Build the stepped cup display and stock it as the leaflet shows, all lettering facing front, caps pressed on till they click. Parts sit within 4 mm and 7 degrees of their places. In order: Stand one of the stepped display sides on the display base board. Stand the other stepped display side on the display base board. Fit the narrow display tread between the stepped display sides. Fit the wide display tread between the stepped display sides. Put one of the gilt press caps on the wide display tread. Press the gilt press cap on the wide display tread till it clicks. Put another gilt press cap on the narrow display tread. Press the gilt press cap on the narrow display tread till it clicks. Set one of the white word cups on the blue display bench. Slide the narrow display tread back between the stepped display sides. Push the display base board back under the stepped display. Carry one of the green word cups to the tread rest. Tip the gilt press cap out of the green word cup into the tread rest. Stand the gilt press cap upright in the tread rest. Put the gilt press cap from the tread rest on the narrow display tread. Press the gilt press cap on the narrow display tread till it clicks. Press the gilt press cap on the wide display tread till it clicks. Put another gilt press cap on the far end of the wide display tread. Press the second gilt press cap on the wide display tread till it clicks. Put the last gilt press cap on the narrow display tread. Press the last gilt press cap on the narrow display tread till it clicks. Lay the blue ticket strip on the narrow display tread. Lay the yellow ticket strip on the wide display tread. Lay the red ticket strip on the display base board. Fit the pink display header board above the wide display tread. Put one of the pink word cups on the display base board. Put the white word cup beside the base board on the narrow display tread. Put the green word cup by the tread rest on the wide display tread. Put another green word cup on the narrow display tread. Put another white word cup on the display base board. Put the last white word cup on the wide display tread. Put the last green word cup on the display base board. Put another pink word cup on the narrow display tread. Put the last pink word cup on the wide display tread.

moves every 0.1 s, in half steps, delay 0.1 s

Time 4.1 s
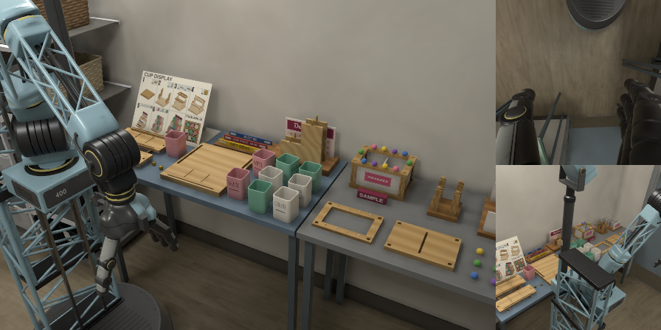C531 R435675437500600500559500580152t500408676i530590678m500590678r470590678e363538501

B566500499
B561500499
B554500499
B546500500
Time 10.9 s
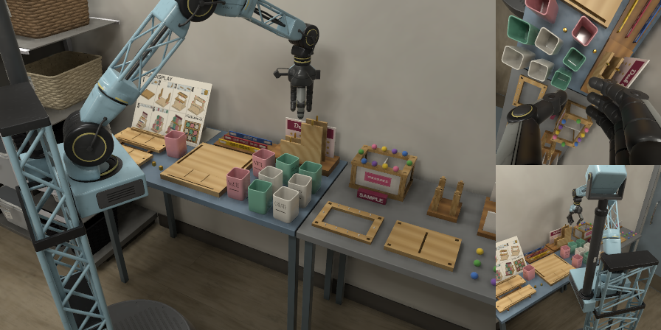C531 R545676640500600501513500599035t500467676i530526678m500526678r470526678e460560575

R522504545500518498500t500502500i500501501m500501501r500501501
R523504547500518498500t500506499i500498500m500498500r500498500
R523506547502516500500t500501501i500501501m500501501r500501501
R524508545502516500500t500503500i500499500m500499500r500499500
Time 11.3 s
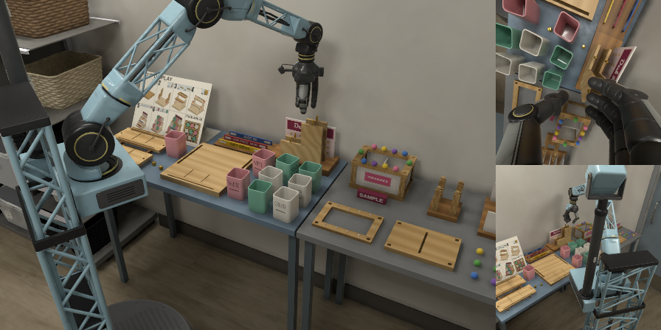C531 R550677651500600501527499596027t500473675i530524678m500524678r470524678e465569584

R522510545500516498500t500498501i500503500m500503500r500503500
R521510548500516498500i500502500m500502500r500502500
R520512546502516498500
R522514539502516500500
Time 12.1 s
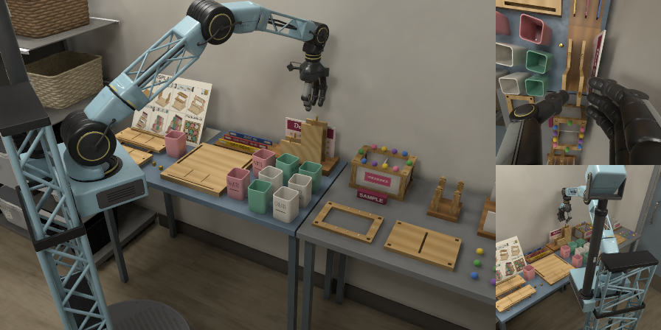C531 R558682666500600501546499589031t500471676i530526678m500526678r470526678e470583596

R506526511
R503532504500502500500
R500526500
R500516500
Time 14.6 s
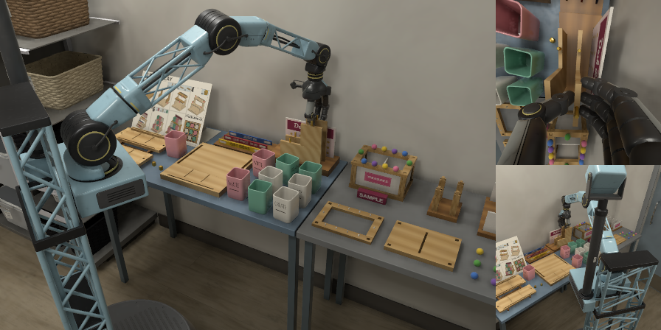C531 R561698666502600502549498587004t500483675i530512678m500511678r470511678e474591598

R500438498t500521490i500488495m500488495r500489495
R500434500t500523488i500486494m500487494r500488494
R498426502
R488432504500494502500
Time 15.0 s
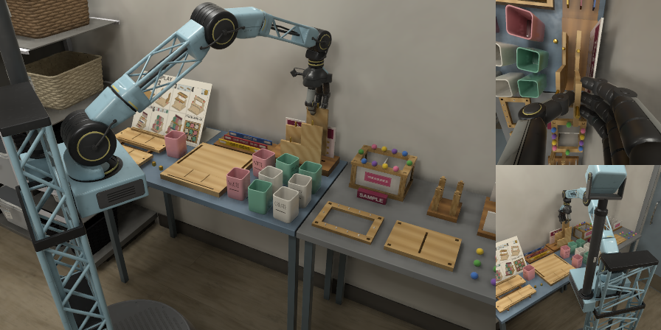C531 R561686666502600502549497587004t500484675i530512678m500511678r470510678e472587597

R475444512500486502500t500523489r500488495
R447454526500476502500
R416462538500470502500
R399470544500466502500
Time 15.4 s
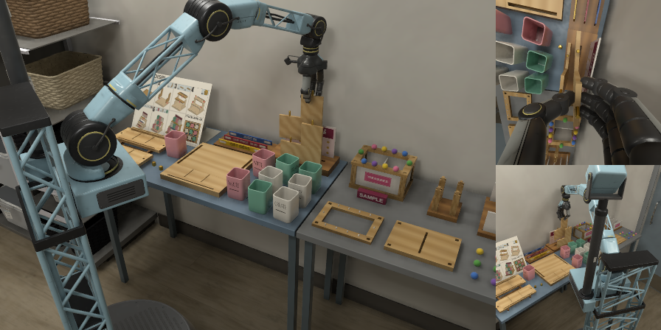C531 R553675670501600503538497593004t500484675i530512678m500511678r470511678e468580596

R395480547500464502500
R395490547500464502500
R393494545502466502500
R395494541503466504500
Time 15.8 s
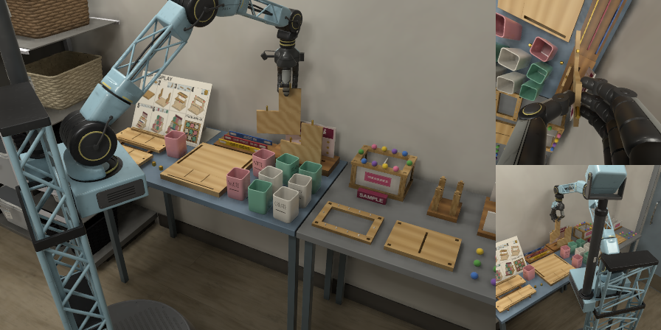C531 R531672679500600503513497599004t500484675i530512678m500511678r470511678e458569596

R392494537501464504500
R392494533501464504500
R389494530500466502500
R386492526500466502500e468470490
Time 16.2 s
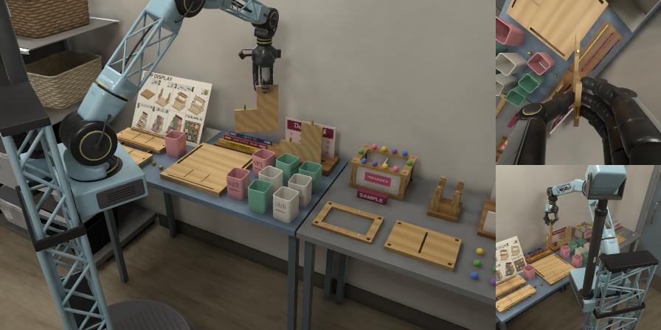C531 R506671688497600504484496599004t500484675i530512678m500511678r470511678e448560596

R386494520501464504500e470472490
R389496515501464504500e468474490
R389494511501466504500
R384494510501466504500
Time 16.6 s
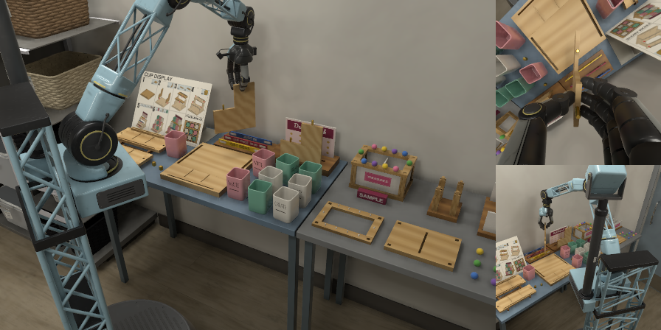C531 R482670691495600503459495591004t500484675i530512678m500511678r470511678e441554594

R386494506501464504500
R385498502498464502500
R385500500498466502500
R385506502501466504500
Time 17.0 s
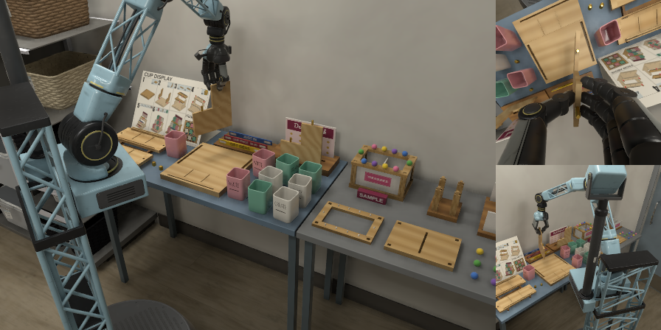C531 R460670692494600501440495579004t500484675i530512678m500511678r470511678e435550593

R389516501501464504500
R395534498499464504500
R405552501499466504500
R434564501498470502500
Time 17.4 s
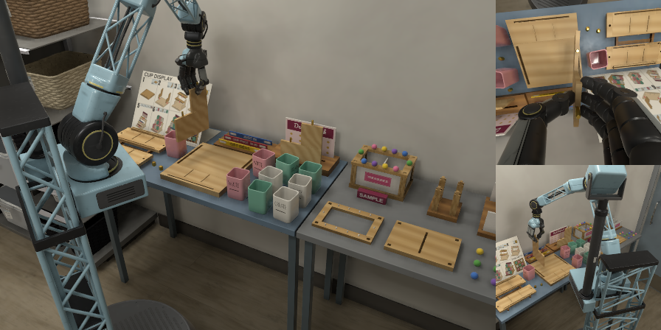C531 R435677692492600499419494559004t500484675i530512678m500511678r470511678e430548595

R464566499500476502500
R486554498500486502500
R496540499
R500526500
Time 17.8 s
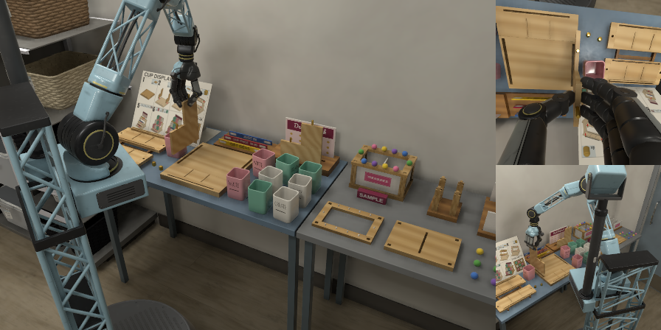C531 R430689692491600498413493549004t500484675i530512678m500511678r470511678e432553600

R502516500
hold
hold
hold
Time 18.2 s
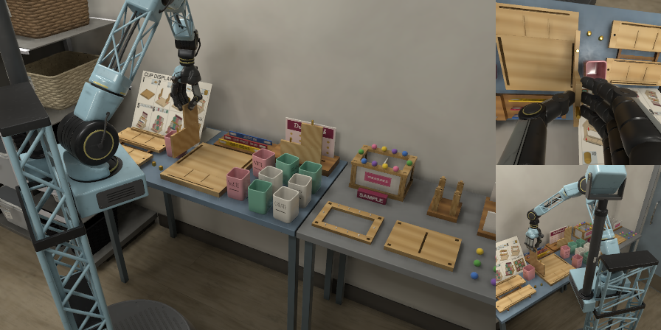C531 R430691692491600498413493549004t500484675i530512678m500511678r470511678e433554601

hold
R515506506498500502500t500522490m500486494
R526514511
R523516509498500502500
R508510503
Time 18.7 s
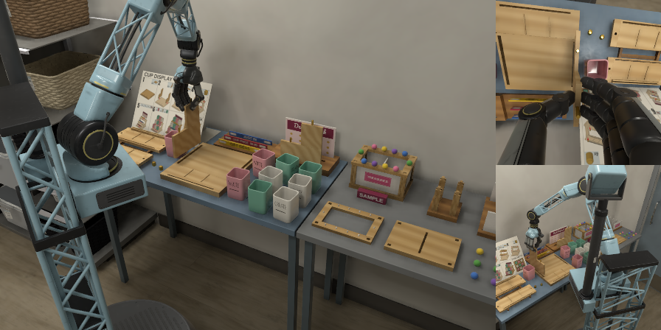C531 R433693693490599497413493549004t500484675i530511678m500511678r470511678e435556602

R500504500
hold
hold
R500498498
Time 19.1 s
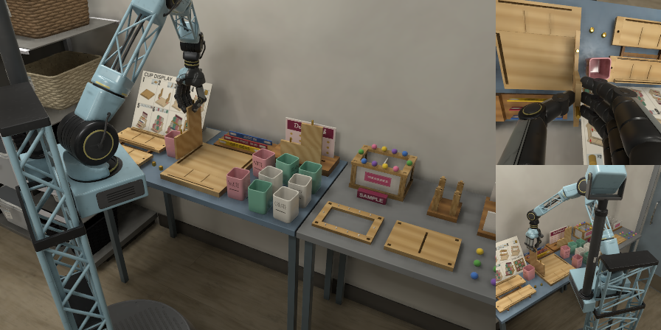C531 R434695694490599497413493549004t500484675i530511678m500511678r470511678e437557603

hold
hold
R500504500
R500508498
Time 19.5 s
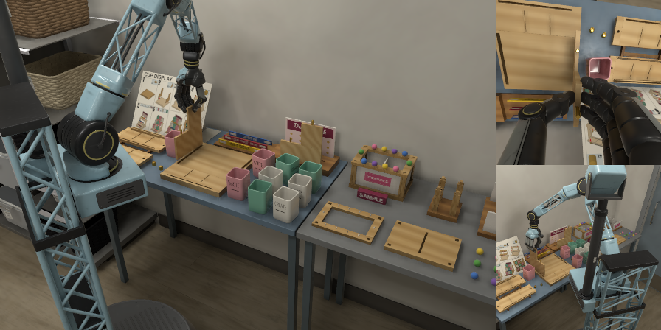C531 R434694694490599497413493549004t500484675i530511678m500511678r470511678e436557603

R500510498
R500508498
R500508500
R500508500
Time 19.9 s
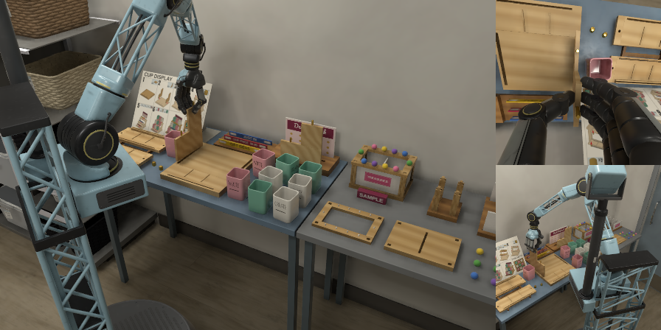C531 R434696693490599497413493549004t500484675i530511678m500511678r470511678e437558604

hold
hold
hold
R503498504
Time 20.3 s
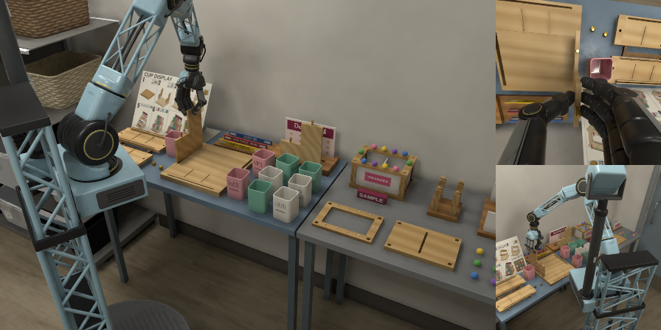C531 R434698693490599497413493549004t500484675i530511678m500511678r470511678e437558605

R505500507
R502506502502500500500
R497512492506500497500
R492514485507500495500
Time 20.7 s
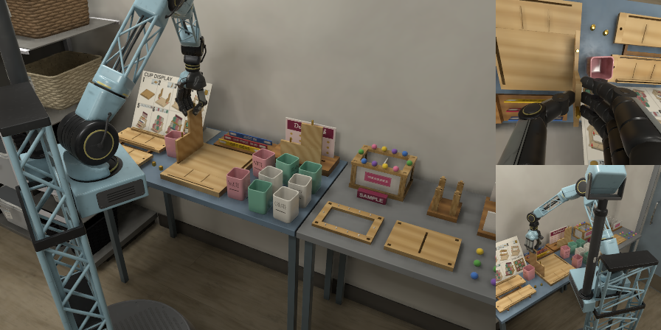C531 R434699694490600499413492549004t500484675i530511678m500511678r470511678e437558605

R490512483507500495500
R492512487506500497500
R497508492
R499506496
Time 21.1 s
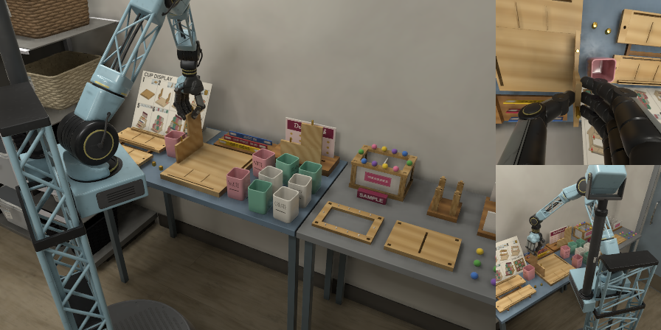C531 R433702691493600503413492549004t500484675i530511678m500511678r470511678e436556603

R500504498500500500500t500521490i500485493m500485493
hold
hold
R498502498t500511496i500493497m500493497r500494498
R498500498t500501500i500500501m500500501r500500501
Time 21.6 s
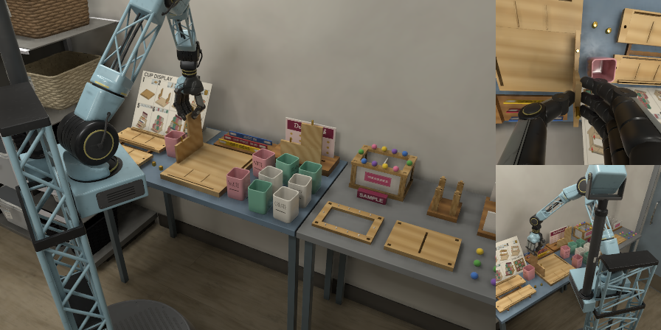C531 R433702691493600503413492549004t500484675i530511678m500511677r470511678e435556603

Rt500499500i500501500m500501500r500501500
R500500498
Rt500499499i500501499m500501499r500501499
hold
Rt500495500i500505500m500505500r500506500
Rt500490500i500510500m500510500r500510500
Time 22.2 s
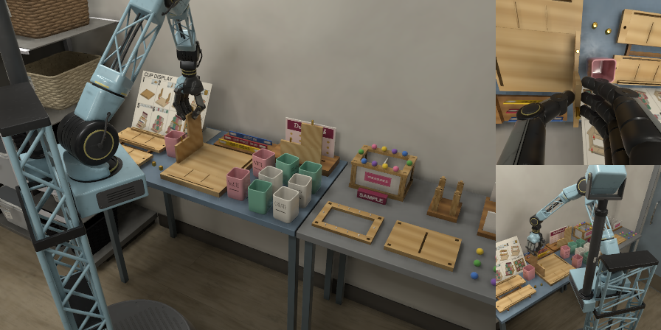C531 R433702691493600503413492549009t500481675i530514678m500513678r470513678e435556603

hold
Rt500495500r500506500
R500496500t500499500r500503500
R500474500t500498500i500504500m500504500r500505500
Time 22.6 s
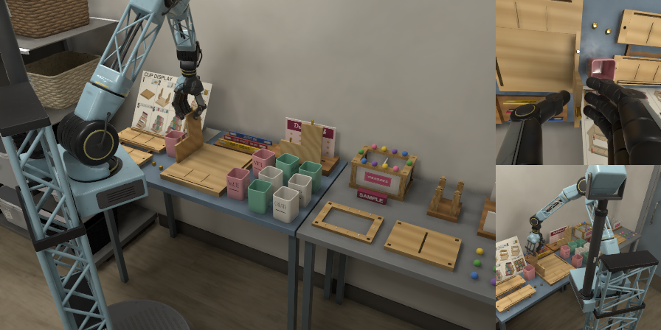C531 R433702691493600503413492549026t500473675i530523678m500522678r470522678e435556603

R500448500r500504500
R500436498
R506440497500502500500
R523448493500512500500
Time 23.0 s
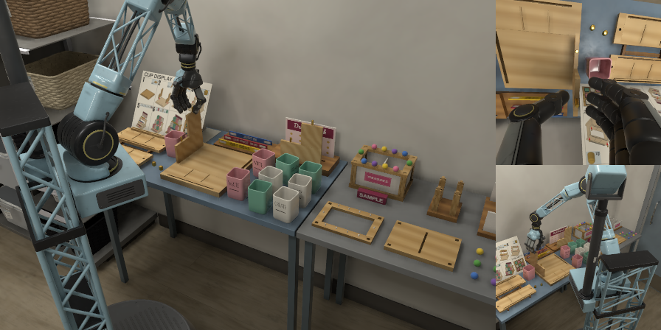C531 R433693691493600503413492549031t500471675i530526678m500526678r470526678e433552599

R547454487500522500500
R576462477498530500500
R595472473498534500500
R607480471500538500500
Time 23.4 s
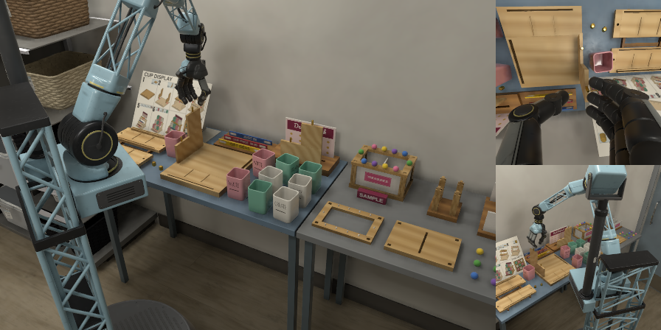C531 R442683689494600504421493561032t500471675i530527678m500526678r470527678e432548593

R605486469500538500500
R607488469500538498500
R607492469500538498500
R607494469500538498500
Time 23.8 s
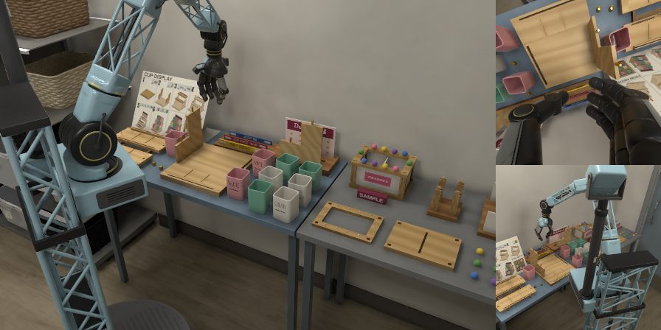C531 R464680682495600505440493580032t500471675i530527678m500526678r470527678e436548588

R608494467498536500500
R607496469498536500500
R607496471500538498500
R607496469500538498500
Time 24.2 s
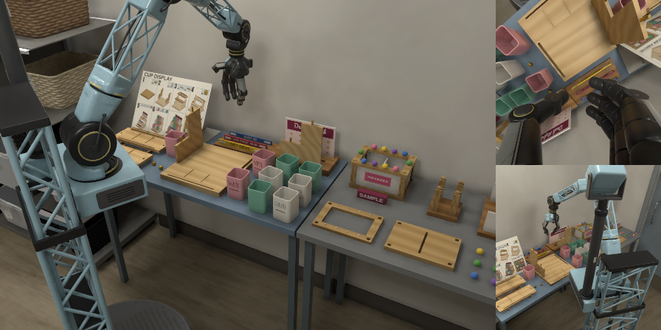C531 R487678676496600506464493593032t500471675i530527678m500526678r470527678e441550586

R607496469500538498500
R609498469500538498500
R607496469500538498500
R605498469500536498500
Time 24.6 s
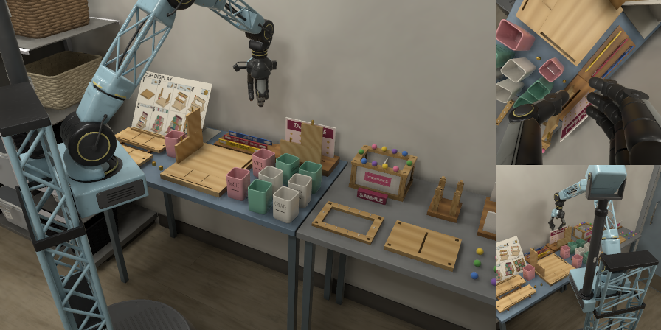C531 R509677670499600506492494599032t500471675i530527678m500526678r470527678e448555585

R607500469498536498500
R607504469498538500500
R607506469500538498500
R607512469500538498500
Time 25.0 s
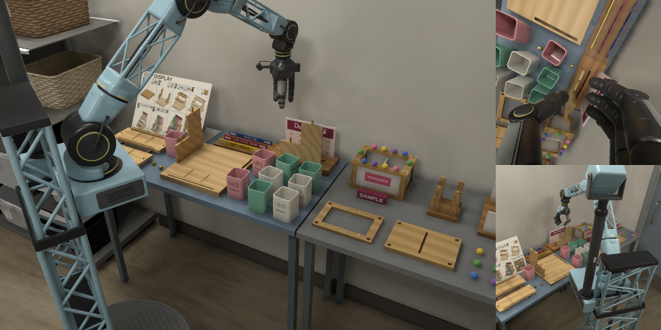C531 R535677663500600505522495597032t500471675i530527678m500526678r470527678e458564587

R601518470500536498500
R580530479500530498500
R555538486500524498500
R525540492500514498500
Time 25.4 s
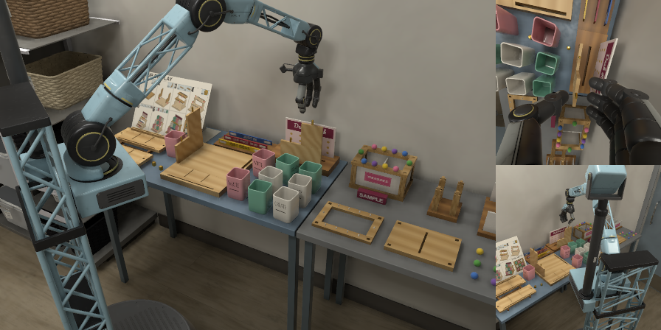C531 R552681658501600505543495590032t500471675i530527678m500526678r470527678e466572589

R508536497
R500524500
R498514500
R498508500
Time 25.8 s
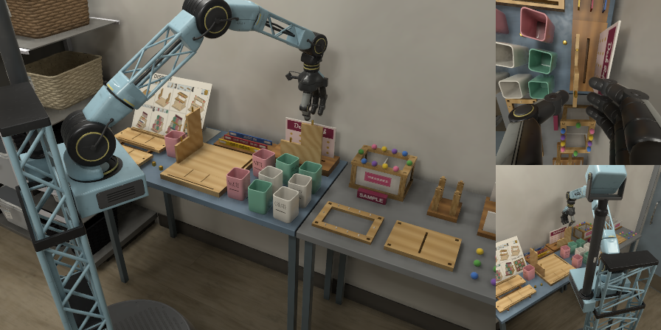C531 R556688657502600504549495587032t500471675i530527678m500526678r470527678e468577591

hold
hold
hold
R498520498t500502500i500497500m500497500r500497500
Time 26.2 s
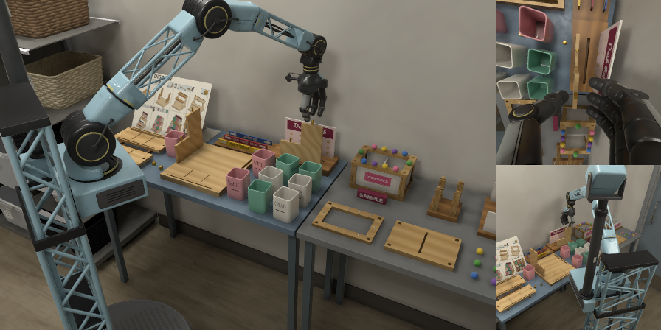C531 R556689657502600504549495587032t500471675i530527678m500526678r470527678e468577591

R495538497t500504500i500495500m500496500r500496500
R497548496r500496500
R500544498t500504500i500495500m500496500r500496500
R498538498t500504500i500495500m500496500r500496500
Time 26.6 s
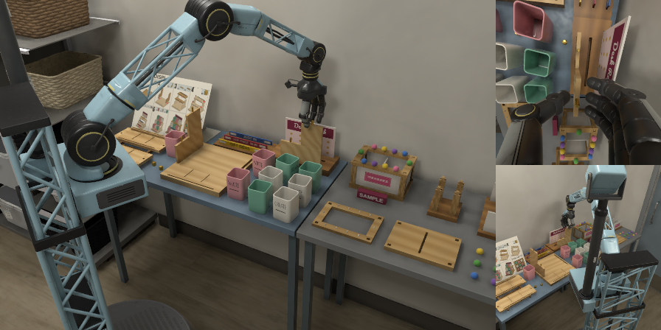C531 R555697656502600504549495587025t500474675i530522678m500523678r470523678e470579591

R498530500i500495500m500496500r500496500
R500520500t500504500i500495500m500496500r500496500
R500512500i500495500m500496500r500496500
Rt500503500i500495500m500496500r500496500
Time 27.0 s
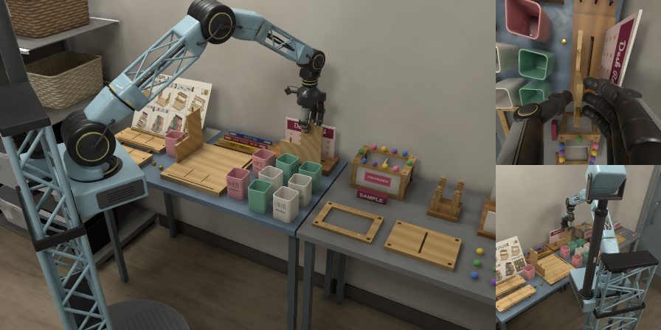C531 R555703656502600504549495587017t500478675i530517678m500518678r470518678e471581592

R500500500t500503501i500495500m500496500r500496500
Rt500503501i500495500m500496500r500496500
Rt500504500i500495500m500496500r500496500
Rt500499500i500500499m500496500r500495500
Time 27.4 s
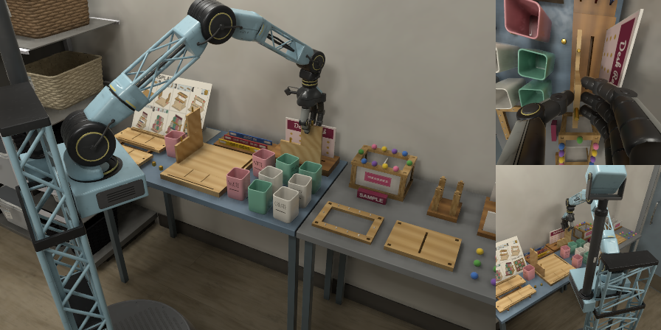C531 R555703656502600504549495587009t500481676i530512679m500514678r470514678e471582592

Ri500500499m500496500r500495500
Rm500495500r500495500
Rt500502499i500499500m500501500r500501500
R500496500t500512496i500495498m500497498r500497498
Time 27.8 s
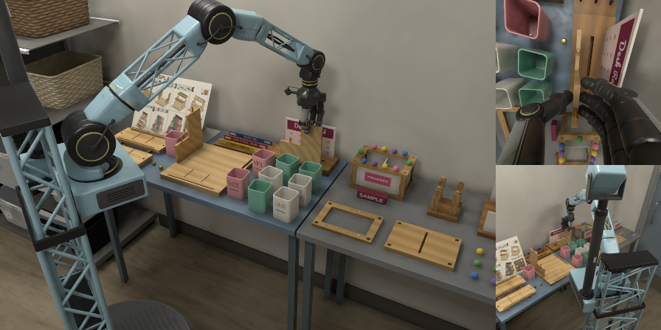C531 R555703656502600504549495587008t500479676i530512678m500510678r470509678e471582592

R500478500t500521491i500490496m500493496r500493496
R500456500t500526487i500487494m500487494r500488494
R500446498500494500500t500524488i500486494
R498450498500486500500t500523489r500488495
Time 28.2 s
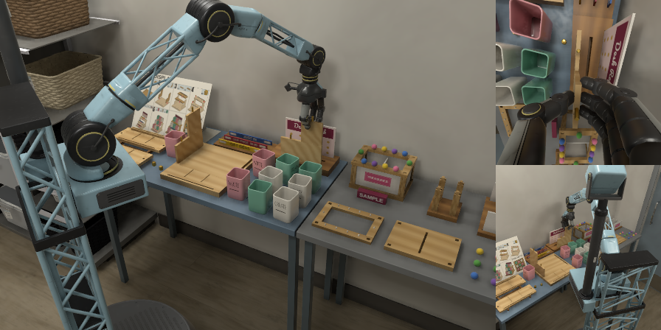C531 R555697657503600505548495587004t500483675i530511677m500510677r470509677e470580592

R496444501500476502500
R490432501500468502500
R480426501502464502500
R470428502502462502500
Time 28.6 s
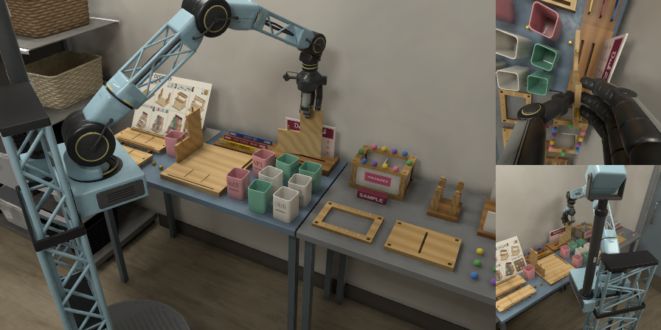C531 R554685657501600505531495595004t500483675i530511677m500510677r470510677e468575588

R458436502500460502500
R450442505498460502500
R440452506499462504500
R432464505501462504500
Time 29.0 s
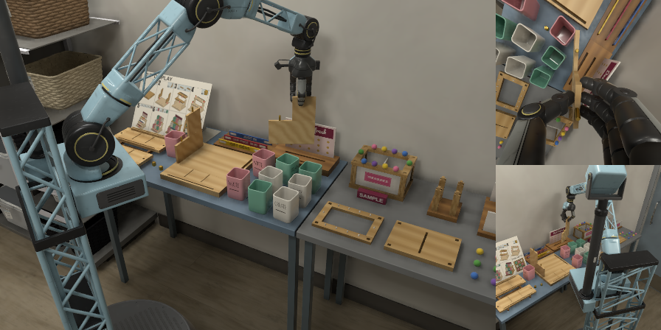C531 R543671657499600506499494600004t500483675i530511677m500510677r470510677e462565582

R426476506501462504500
R424484505500462502500
R424494507498462502500
R424500507499460504500
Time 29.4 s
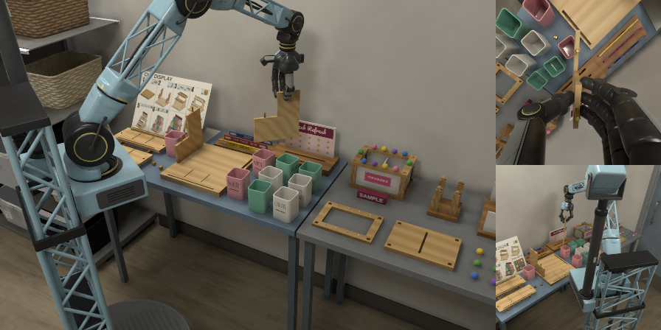C531 R527668659496600505471494596004t500483675i530511677m500510677r470510677e455557578

R422504507499460504500
R422508507501462504500
R422510507500462502500
R426516506498462502500
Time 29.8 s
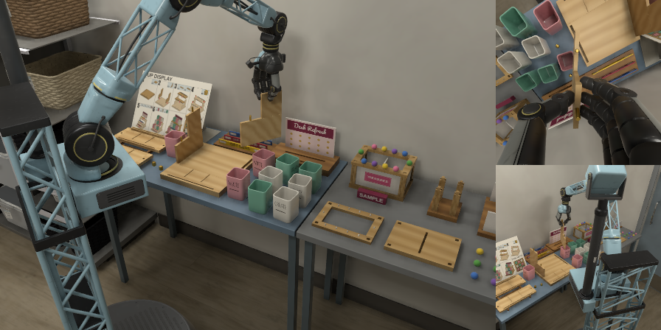C531 R513669660494600504449494586004t500483675i530511677m500510677r470510677e451553576

R428526506498462502500
R432534507499462504500
R442546504499460504500
R454556504498462502500
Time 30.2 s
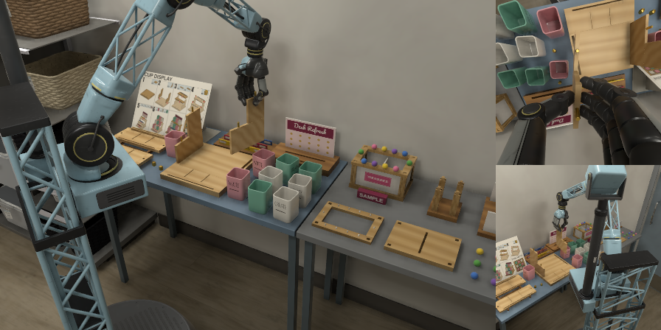C531 R497677661492600500424494565004t500483675i530511677m500510677r470510677e449552576

R470556502500468502500
R484548502500474502500
R494542501500484500500
R498536500
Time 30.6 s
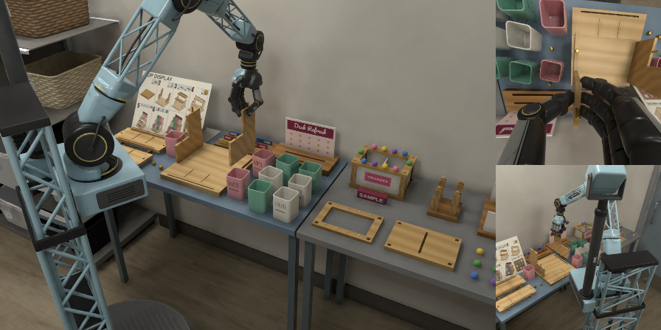C531 R492687661491600498414493550004t500483675i530511677m500510677r470510677e452554578

R498524500
R500514498
R502506498t500522490m500487494r500487494
hold
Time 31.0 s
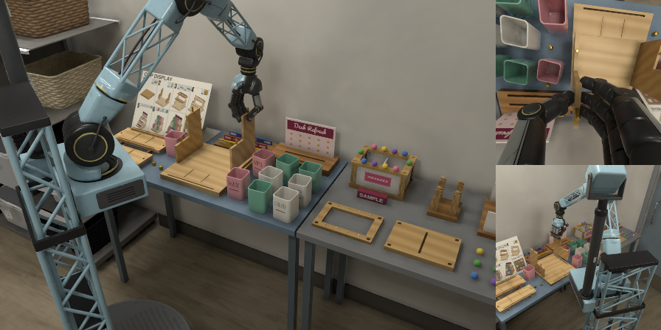C531 R492692661491600498413493549004t500483675i530511677m500510677r470510677e454557580

hold
R500508500498502502500
R500516500499502504500
R500518500
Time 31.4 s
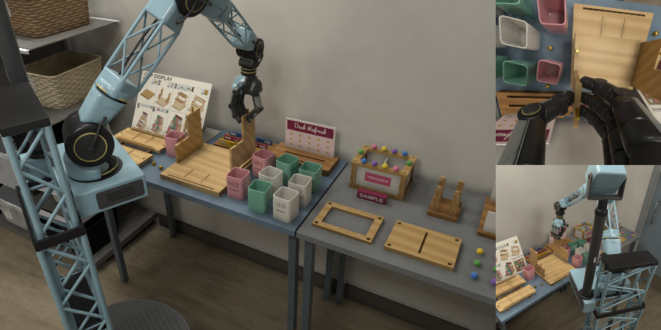C531 R492693661490600498413493550004t500483675i530511677m500510677r470510677e455557580

R500510498
R500504498
R500502500
R500502500
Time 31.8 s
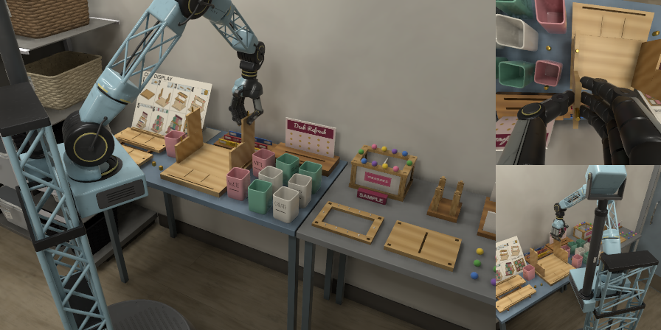C531 R492696661490599498414492550004t500483675i530511677m500510677r470510677e456559581

hold
hold
hold
R500502498
R497504496
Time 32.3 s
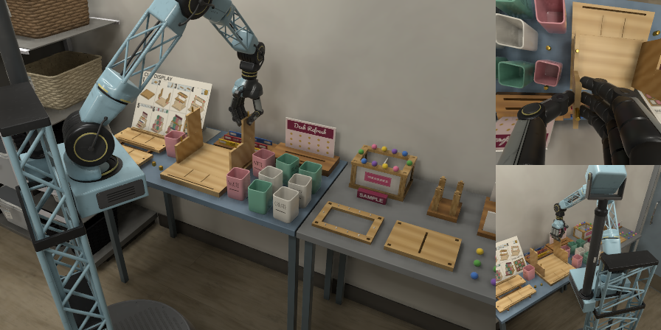C531 R492696661490599498414492550004t500483675i530511677m500510677r470510677e456559581

R497506496
R500506498
R500508500
R500508500
